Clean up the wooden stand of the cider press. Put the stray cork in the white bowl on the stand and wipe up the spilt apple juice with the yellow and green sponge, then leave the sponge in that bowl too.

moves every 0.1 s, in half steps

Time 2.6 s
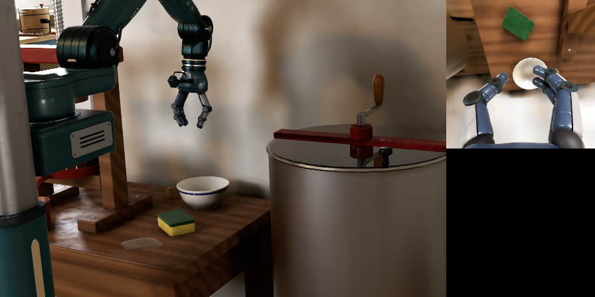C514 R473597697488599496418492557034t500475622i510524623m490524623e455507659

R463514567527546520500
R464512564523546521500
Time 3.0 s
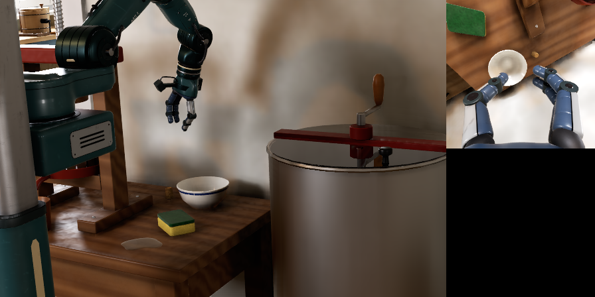C514 R465600712475595519447470579034t500475622i510524623m490524623e455510662

R471512553515548522500
R473514548513550523500
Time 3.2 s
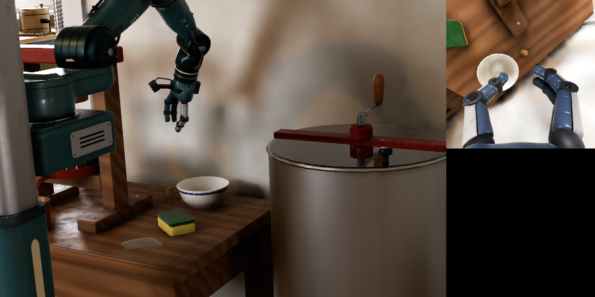C514 R462601719471592528465463586034t500475622i510524623m490524623e455513664

R475518543509550524500
R478520538507550525500
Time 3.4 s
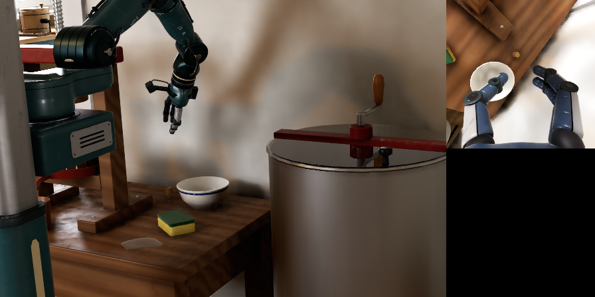C514 R459604724469588536486458590034t500475622i510524623m490524623e455515665

R480522533505550524500
R482524526502550523500
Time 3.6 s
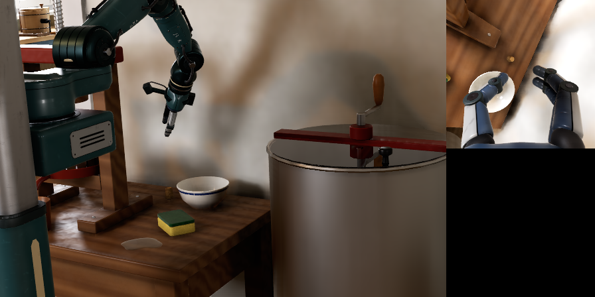C514 R457606728469585543508457590034t500475622i510524623m490524623e454517667

R484528521498550524500
R487530518496550523500
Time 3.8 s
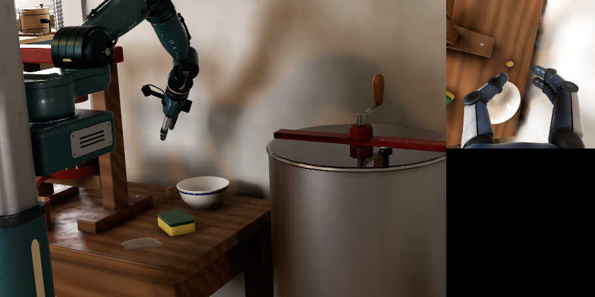C514 R455610730470583548529460587034t500475622i510524623m490524623e454519668

R490534512495550521500
R491538503493552522500
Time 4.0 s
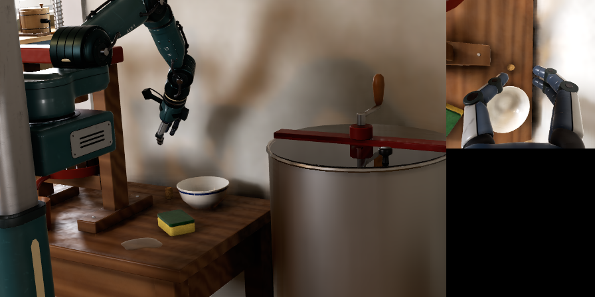C514 R454614732473582551548465581034t500475622i510524623m490524623e453522670

R491538499491552521500
R494538496490548519500
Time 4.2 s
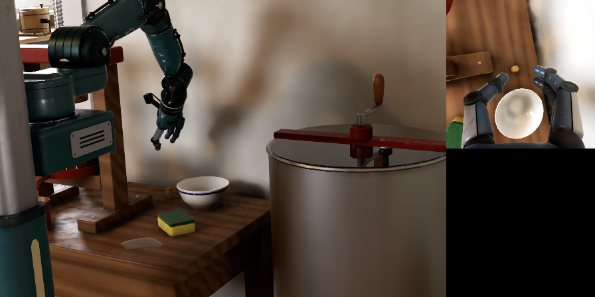C514 R453618732477582553566473571034t500475622i510524623m490524623e451524672

R495540491491542516500
R495546498492532512500
